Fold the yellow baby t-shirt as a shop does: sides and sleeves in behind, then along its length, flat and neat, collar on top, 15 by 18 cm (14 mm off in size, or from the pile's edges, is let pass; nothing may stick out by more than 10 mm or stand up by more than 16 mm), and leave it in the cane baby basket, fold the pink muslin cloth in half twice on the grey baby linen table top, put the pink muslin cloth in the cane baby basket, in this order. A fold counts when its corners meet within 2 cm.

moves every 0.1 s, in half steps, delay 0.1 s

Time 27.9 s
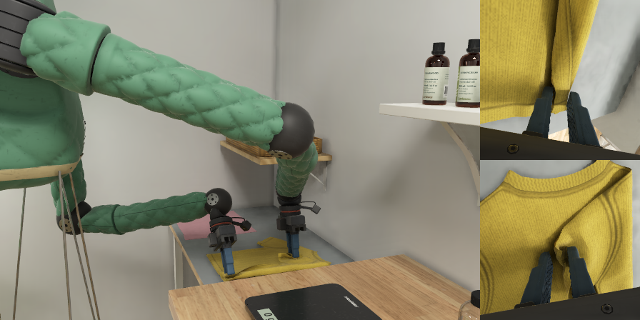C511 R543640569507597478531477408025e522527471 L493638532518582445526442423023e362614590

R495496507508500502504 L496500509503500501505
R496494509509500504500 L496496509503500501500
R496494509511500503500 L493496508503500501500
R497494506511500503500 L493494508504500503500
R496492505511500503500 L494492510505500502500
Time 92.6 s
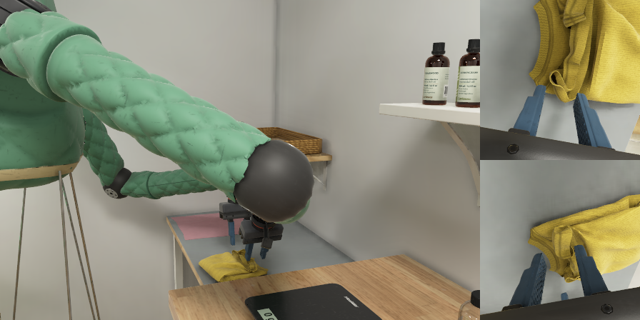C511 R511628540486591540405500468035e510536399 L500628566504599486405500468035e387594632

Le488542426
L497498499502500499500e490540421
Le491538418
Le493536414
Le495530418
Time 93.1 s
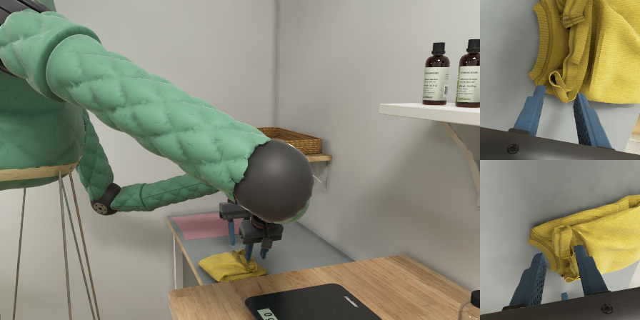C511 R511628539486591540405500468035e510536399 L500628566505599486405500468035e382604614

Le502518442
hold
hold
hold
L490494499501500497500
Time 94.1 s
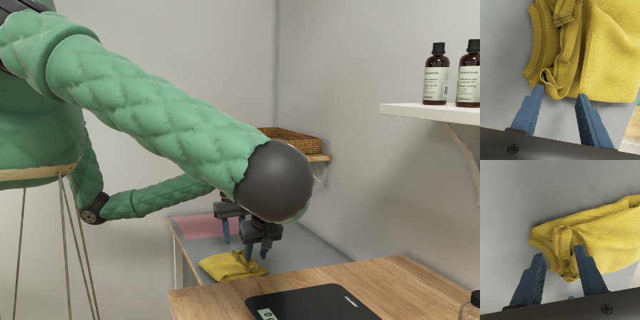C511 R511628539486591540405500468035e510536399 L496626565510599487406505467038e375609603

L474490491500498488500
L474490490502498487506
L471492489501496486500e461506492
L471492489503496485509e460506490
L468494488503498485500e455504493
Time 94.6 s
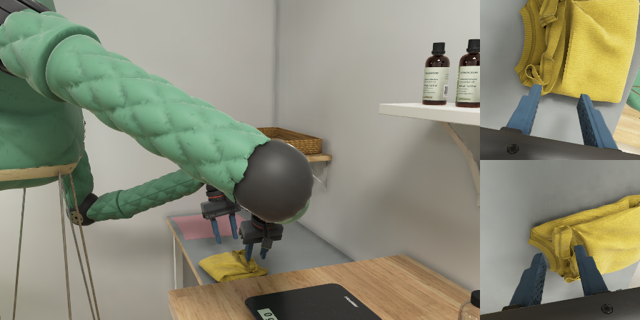C511 R511628539486591540405500468035e510536399 L490624562521597489408516465048e365610603

L469494485505498484506
L470496487505496484500
L467498486504496482506
L466498485505496481500
L468498484505496481511
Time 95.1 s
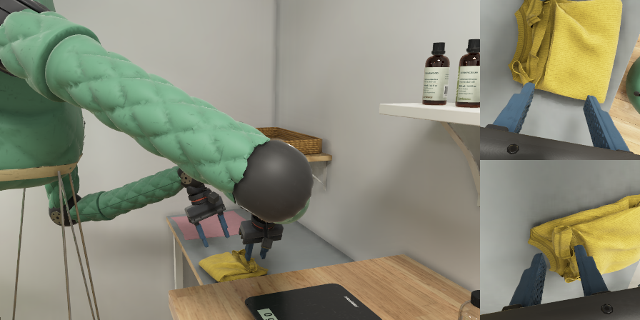C511 R511628539486591540405500468035e510536399 L482623558535593493412531463060e351611602

L468500484506496478500
L464506481510496476515
L462510478510496474500
L465512478509496472514
L468516479510496474500
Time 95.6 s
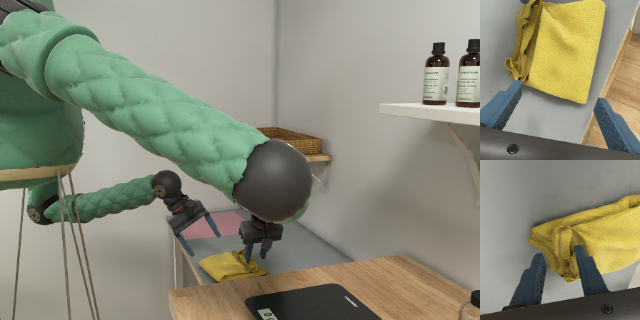C511 R511628539486591540405500468035e510536399 L474625553554584501422551463096e333609600

L474520482508496477506
L480520486506498483500
L486518492503498489500e472496483
R498498501 L493518495e486498487
L497518499501500497503e498500492
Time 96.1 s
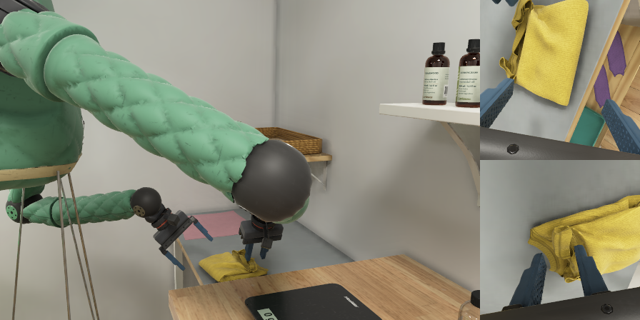C511 R511628539486591540405500468035e510536399 L469630549566575507432564464106e319607596

L499518503e504502500
L499520503
L499518503
L499516503
L501516502
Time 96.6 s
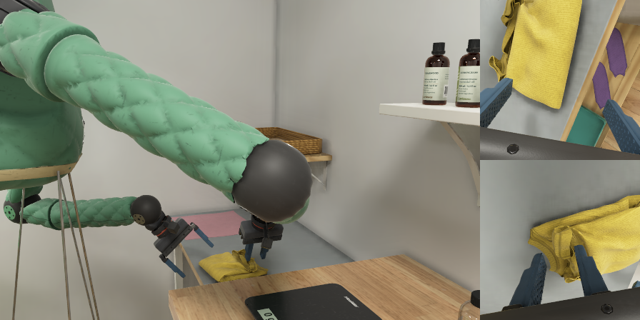C511 R511628539486591540405500468035e510536399 L469635550567574507432564465109e317606595

L503514501
hold
hold
hold
R497498502
R490496506504502503500e503498505
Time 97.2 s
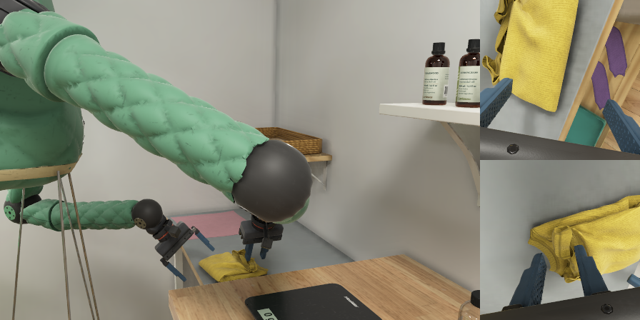C511 R511628539486591540405500468035e510536399 L470638550567574507432564465109e317607595

R479492512507504508500
R467488519511506512500
R453484527515508519500e491516496
R443476534521512525500e490516494
R436468541527516531500e486520492
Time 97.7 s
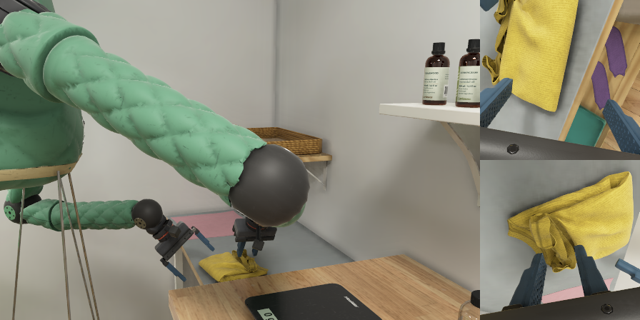C511 R504626544479585549404492472035e509538398 L470638550567574507432564465109e317607595

R432460545530522536500e481526487
R434450546533526541500e479528487
R438440549534530545500e475530484
R446436547535536547500e472532483
R457430545535540549500e470534483
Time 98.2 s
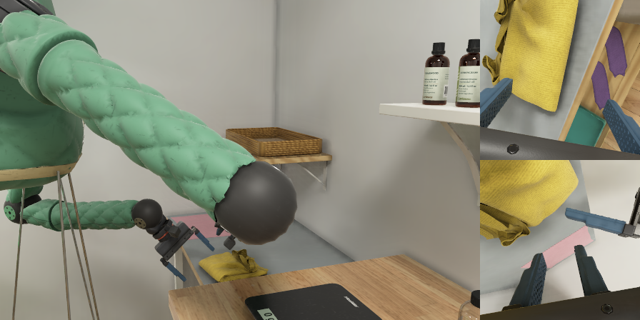C511 R488614555468558575407464488035e504543395 L470638550567574507432564465109e318607595

R473428538532546553500e466538480
R487430530530552557500e462540478
R504440519528554558500e458542475
R518452508523558558500e453544474
R529468495518564561500e448548472
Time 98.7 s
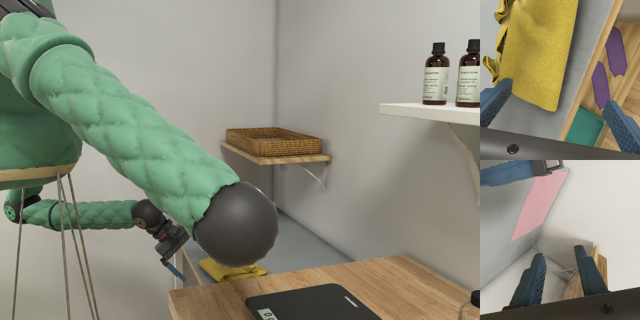C511 R485598562486524596433426508035e498550390 L470638550567574507432564465109e318607595

R534484483513564559500e448546472
R534504471505562557500e451542475
R532522459498560558500e453536474
R526540449493558557500e456530474
R515550441488556553500e459524477
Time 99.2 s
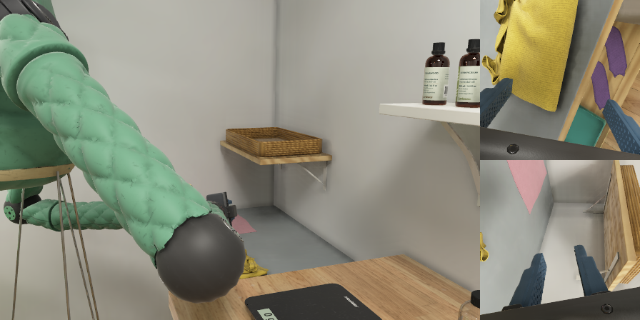C511 R494599555529522593490404526035e486559383 L470638550567574507432564465109e318607595

R503558436484550548500e464522481
R491562431481546548500e466520480
R482562432480540541500e470516483
R474556437478536538500e474512487
R468552440478530535500e477510488
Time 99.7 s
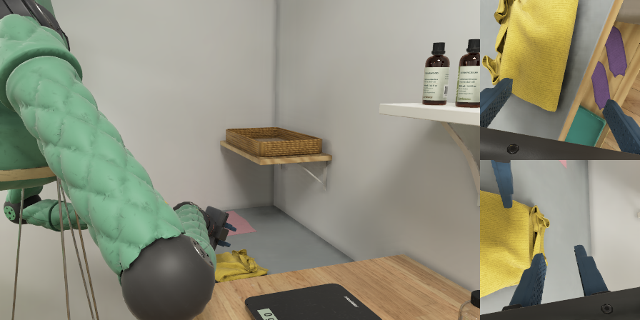C511 R493614538548551571540415534035e476564377 L470638550567574507432564465109e318607595

R465544446480526530500e481510490
R468536451482520524500e483508491
R469528462484516520500
R477518472490510515500
R484510484493506508500
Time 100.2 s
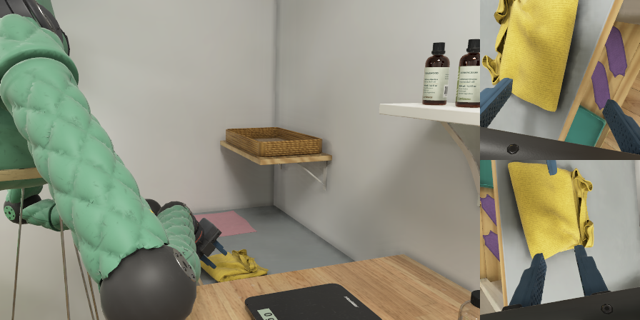C511 R485624526545572553565433535035e471566373 L470638550567574507432564465109e318607595

R491504492496504505500
hold
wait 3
R497498502500500500512
R492498502500500500526
R489498501
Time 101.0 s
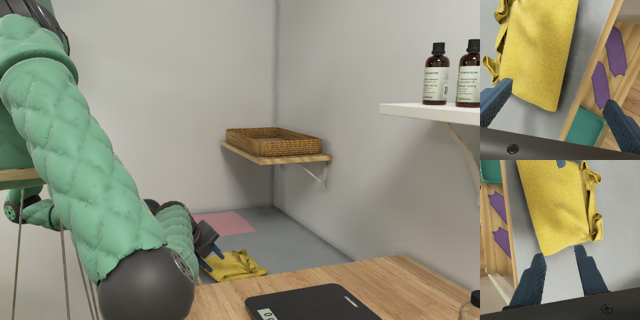C511 R484625524544574550568436535035e470566373 L470638550567574507432564465109e318607595

R489500501499500498536 L498500501
R490500503
R490502503500500500514
R490502503 L497500502
R490504503500500500512
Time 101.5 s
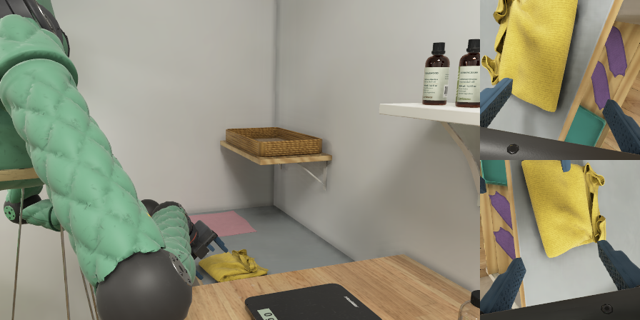C511 R482626525544574550568436535091e469567374 L470638550567574507432564465109e318607595

R491506505 L498502501
R493508504500500500505 L498502501
R493508504 L498502501
R494510506 L498502501
R495516507 L498502501
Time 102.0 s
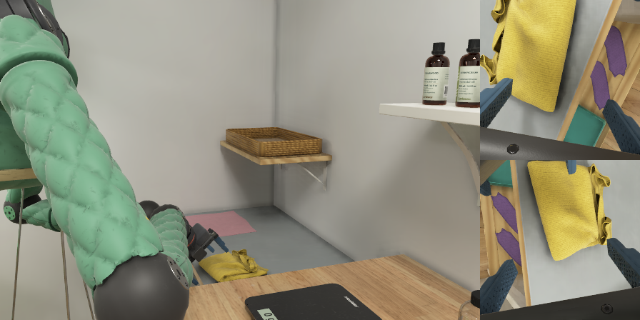C511 R480628525544574550568436535108e468569374 L470639550567574507432564465109e318607595

R496524509 L498504501
R499530510 L498504501
R501534511 L498506501
R502534508 L498506501
R500532504 L497508502
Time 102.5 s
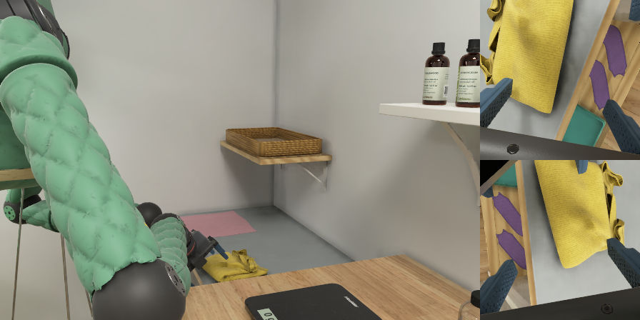C511 R480635527544574550568436535108e467572377 L470641550566574507432564465109e318607595

R499526503 L498508501
R499522503 L498510501
R499520503 L498510501
R499518503 L496510500
R499516503 L497508502
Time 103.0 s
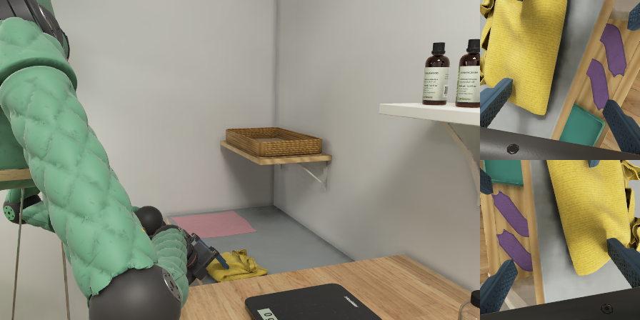C511 R481642528544574550568436535108e465574378 L470643550567574507432564465109e317607595

R498512501 L498506501
R498510501 L498506501
R498508501 L498506501
L498504501
R500500500 L498500501
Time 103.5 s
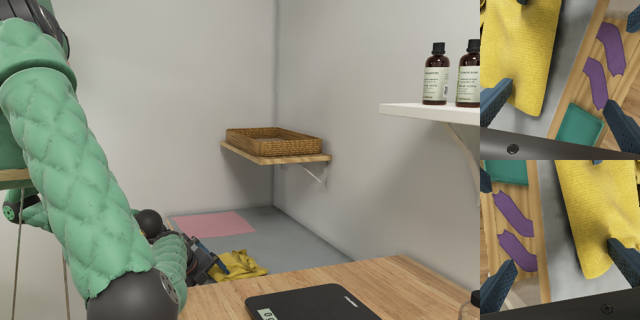C511 R481646528544574550568436535108e464576379 L470646550567574507432564465109e317607594

hold
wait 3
R498500501 L498500501
R497502502 L498502501
R497504502 L498504501
R498506501 L498506501
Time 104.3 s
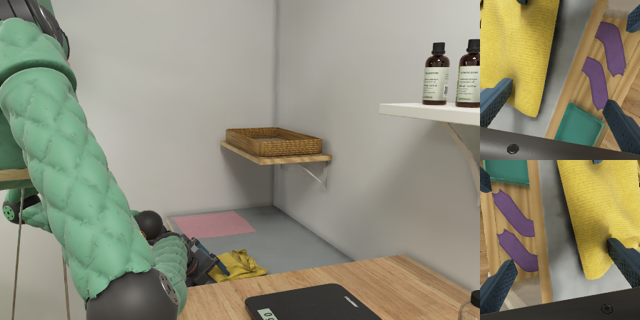C511 R481647528544574550568436535108e464576379 L470647550567574507432564465109e317607594

R498506501 L498506501
R498504501 L498504501
hold
hold
hold
R496502500 L496500500
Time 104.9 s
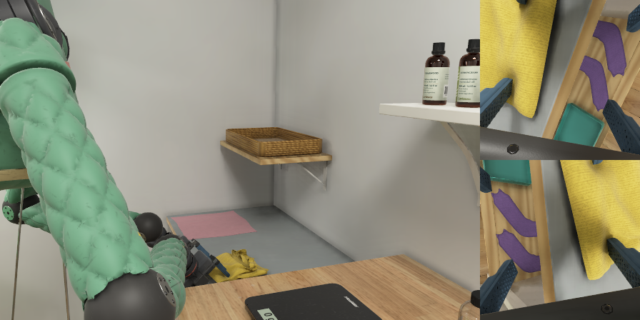C511 R481648528544574551568435535108e463576379 L470648550567574508432565465109e317607594

R492502498500502500500 L493500499500502500500
R489500497 L490500499
R486500499500502500500 L490500499500502500500
R485502497500504500500 L489500497500504500500
R485502497 L489500497499504498500
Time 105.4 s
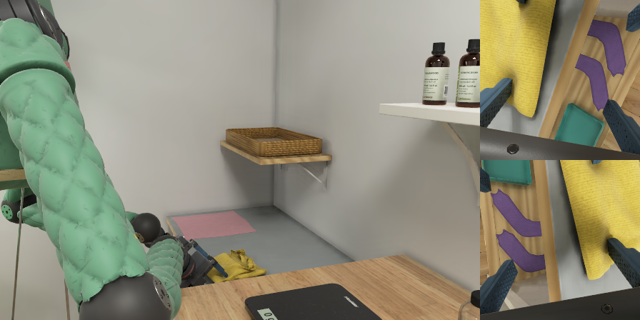C511 R480648528546573550568434534109e462577379 L469648549567573507432565466109e316606595

R484500495499504498500e497504502 L487500498499504498500
R484500495499504498500e495504503 L487500498500504500500
R484502495500504500500 L486500496500504500500
R484502495500504500500 L486502496501504497500
R481502495499506498500 L486502496501504497500
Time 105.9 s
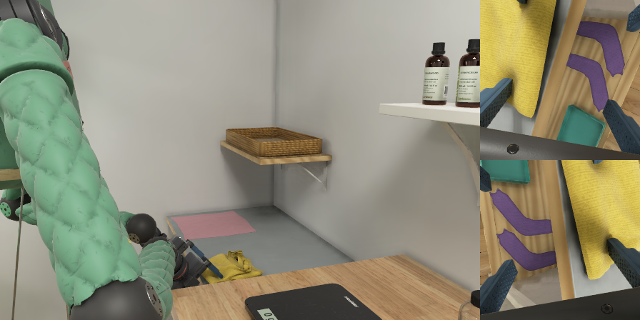C511 R477648527549572549568433531109e459579378 L466648549569572505432567469109e314605597

R479502496501506497500 L486500496502506499500
R482502496 L486500496500506500500
R482500496500504500500 L486502496499504498500
R482500496500506500500 L486502496499504498500
R482502496499506498500 L486500496501504497500
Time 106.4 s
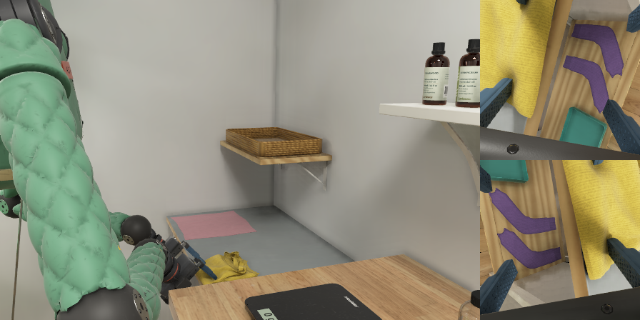C511 R472648525552571548568432528109e455581378 L463649548571571503433568472110e311603599

R484502495501504497500 L487500498502506499500
R484500495502504499500 L487500498
R484502495500504500500 L487500498499504498500
R485502497500504500500 L489500497499504498500
R485500497500504500500 L489500497
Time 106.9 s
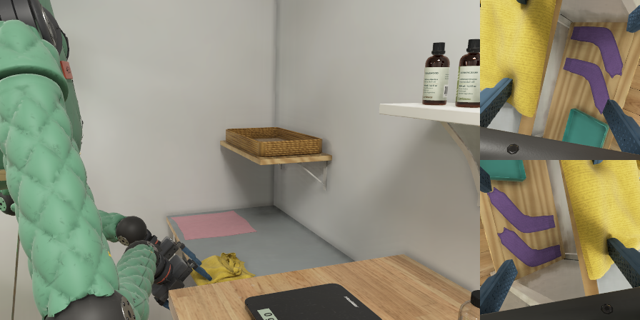C511 R469649524556569546567430524109e450583377 L460649547572569501433570476109e309601602

R486500496500504500500 L489500497500504500500
R488500495 L489500497
R489502497500502500500 L492500498500502500500
hold
hold
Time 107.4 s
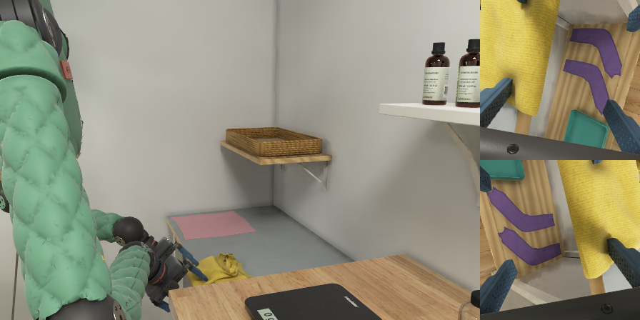C511 R467649524557568545567429522109e448584377 L459649546573569499433571478109e307600603

R497500499
R497500499498500501500
hold
R497500499498500501495 L498498501500500500495
R500496500500500500500 L501496502499500498500
R504494503 L504492503
R506490503501500497495 L505490502501500497495
R506488503 L508488502
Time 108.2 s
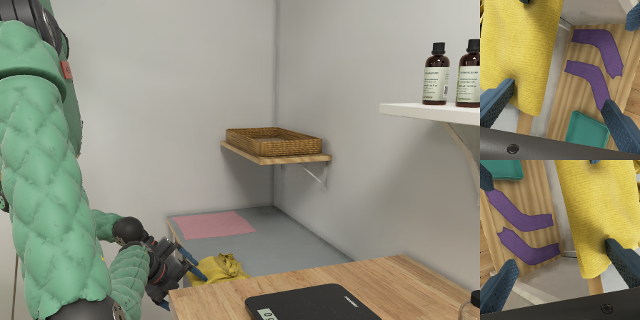C511 R467648524558568545566429522104e447584377 L459648547573568499434571477105e307600603

R506486503501500497495 L509486504501500497495
R509486504 L509484504
R509486504501500497495 L509484504501500497495
R509484504501500497500e514496504 L508486502501500497500
R506484503501500497495 L506486503501500497495
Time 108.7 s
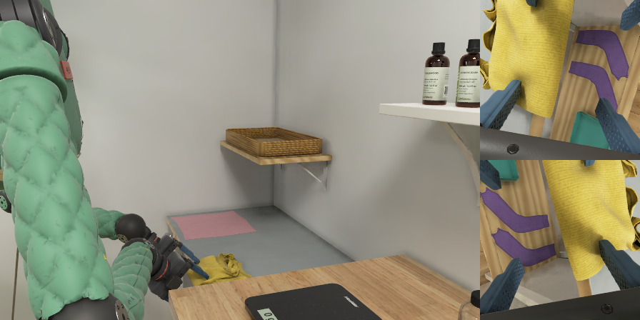C511 R470645524559566546565427522091e448584377 L462645547575566500435573478090e308601604

R506486503501500497500 L506486503501500497500
R506486503501500497495 L506486503503500496495
R506486503503500496500 L506486503502500495500
R505488504503500496495 L506486503500500496495
R502488503501500497500 L504488503501500497500
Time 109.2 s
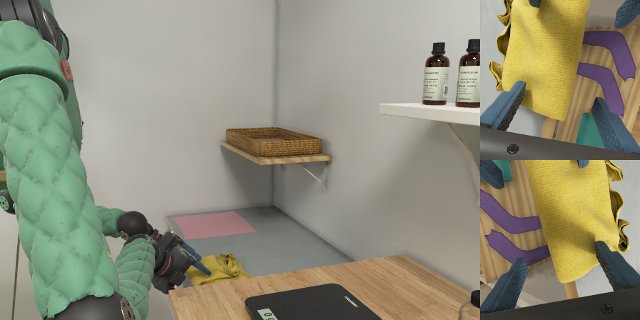C511 R472642525561564546563425521081e450583377 L464642548577564501437575479080e309601604

R504488503500500496495 L504490503501500497495
R503490501 L503490501501500497500
R501492502501500497495 L504490503501500497495
R502492503 L501492502
R504492503500500500495 L502492503500500500495
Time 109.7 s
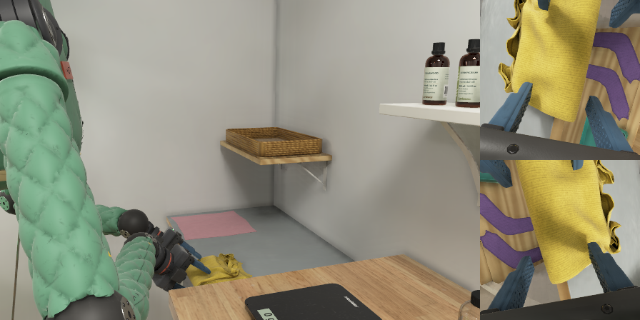C511 R473640526563562547561423521066e450583377 L465640549578562501439577479065e310601604

R503492501
R501494502500500500495 L501494502500500500495
L500496500
R498496501500500500495 L500496500500500500495
hold
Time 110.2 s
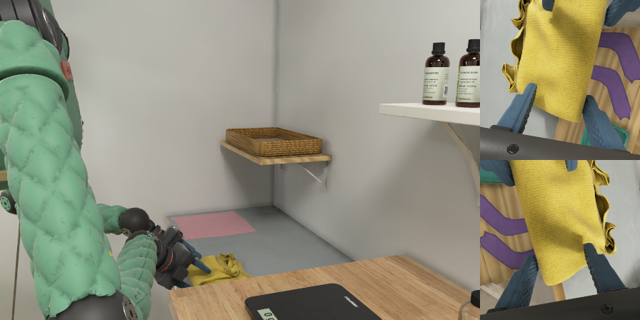C511 R474639526563562547561423521056e451583378 L466639549578563501439577480055e311601604

R500498500500500500495 L498498501500500500495
hold
R498498501500500500495 L498498501500500500495
hold
R497498499500500500495 L497498499499500498495
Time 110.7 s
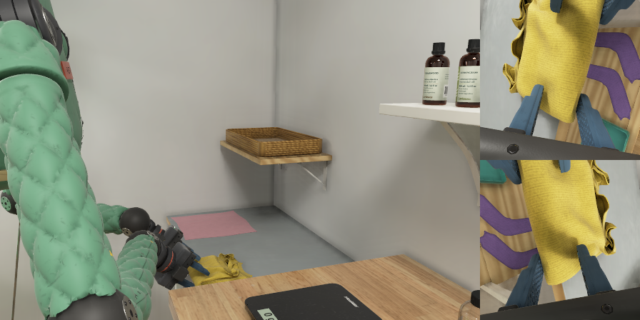C511 R474639526562563547561424521041e451583377 L466639549578563501439576480040e311601604

hold
R498498501499500498495 L498498501500500500495
L498498501
R498498501500500500495 L498498501500500500495
hold
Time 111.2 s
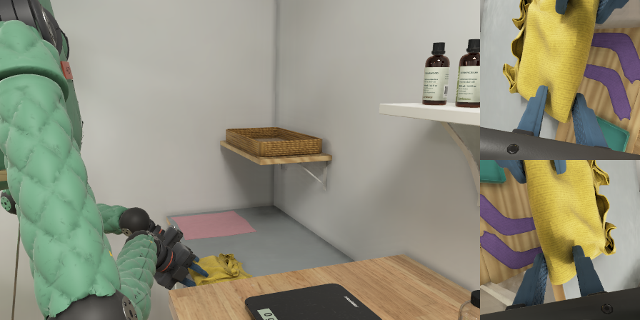C511 R474639526563562547561423521031e451583378 L466639549578563501439577479030e311601604

R497498499500500500495 L498498501500500500495
hold
R498498501500500500495 L498498501500500500495
hold
R498498501500500500495 L498498501500500500495
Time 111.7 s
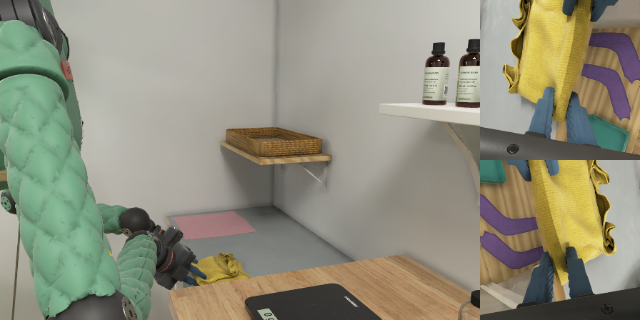C511 R474639526562563547561424521016e451583377 L466639549578563501439576479016e311601604

hold
R497498499500500500496 L497498499500500500497
hold
L497498499500500500497
R498498501500500500497
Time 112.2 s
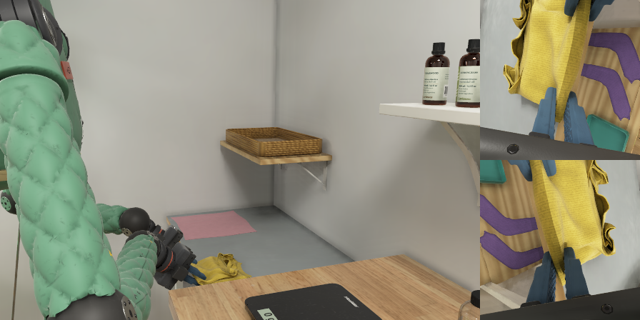C511 R474639526563562547561424521011e451583377 L466639549578563501439576479010e311601604

R498498501500500500497 L498498501500500500497
R498498501500500500497
hold
R498498501500500500497
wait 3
R497500499500500500497
hold
hold
R498498501
hold
R501490502 L499490503
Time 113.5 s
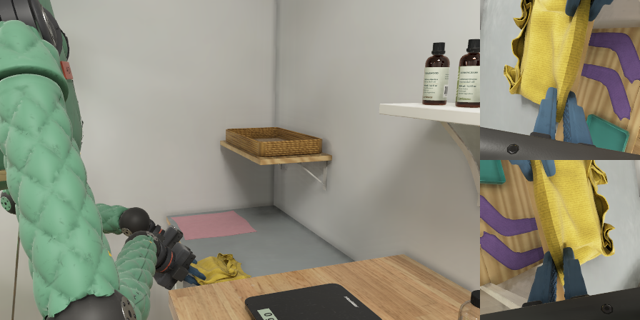C511 R474639526563562547561423520009e451583377 L466639549578563501439576479009e311601604

R503484501 L501482502
R504478503 L504478503
R504476503 L504476503
R506470503 L506472503
R506468503e518492504 L506468503
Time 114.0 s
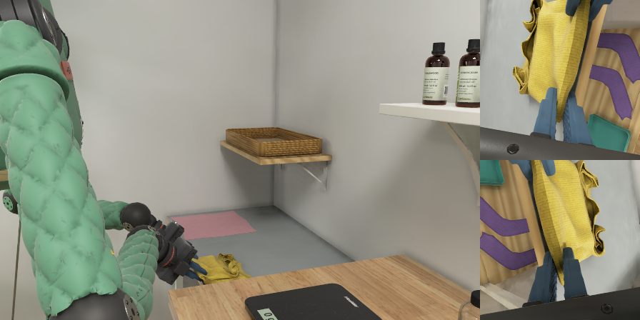C511 R475635526563562547561423520009e452582377 L467634549578563501439576479009e312602605

R509466504e521492504 L509468504
R510466506e519492505 L510466506
R512464505 L513462507
R512462505 L513462507
R515460506 L515462506
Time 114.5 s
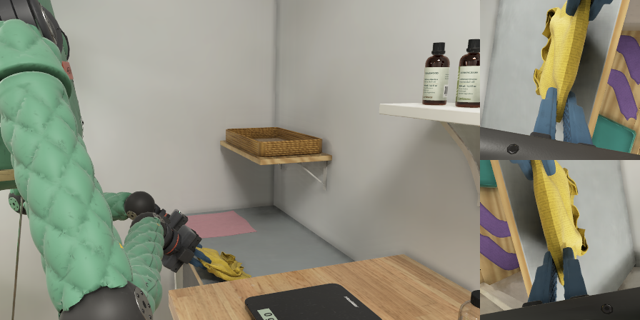C511 R478626527563562547561423520009e456580377 L470626550578563501439576479009e316602607

R516460507 L516460507
R521458509498500501500 L521458509
R526458510 L524460510
R530456513499500503500 L529456511498500501500
R529458511 L532456512499500503500
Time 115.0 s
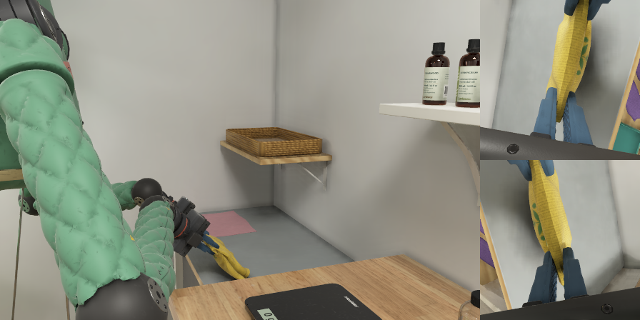C511 R484616529562563547562424521009e461578379 L476616552578563501439576479009e323604609

R532456512499500503500e537482513 L533456514499500503500
R529456511497500504500e538482515 L529456511499500503500
R526454510e537484516 L526456510497500504500
R521456509499500503500e528486514 L523456508497500504500
R517458506499500503500e525486511 L516456507499500503500
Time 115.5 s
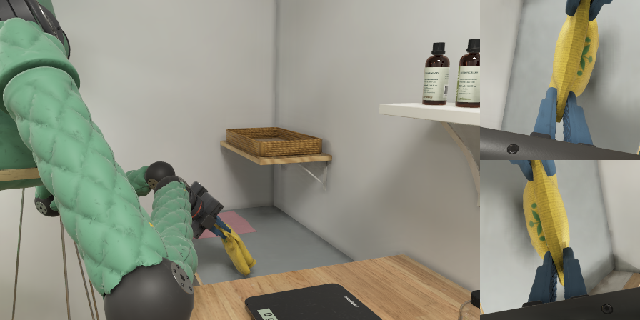C511 R492606532560565546564426522009e469574382 L484606555576565500436574478009e335606612

R512458505499500503500e524486510 L510456506499500503500
R506458503 L506460503499500503500
R504460503499500503500 L505460502
R505460504 L504460503499500503500
R504462503 L505462504
